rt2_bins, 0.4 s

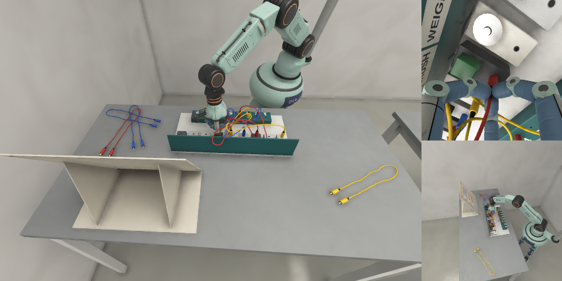R 129 -592 68, 11 5 -99, -83 55 -6, 3, tips 0 -10 132, 8 5 133, -8 4 133. Base. Camera 644 -931 688, -58 34 -74, 52 85 -2

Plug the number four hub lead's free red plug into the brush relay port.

0 127 128 146 128 128 128 152 128 99 142 161 147 145 95 148 145 128 128 128
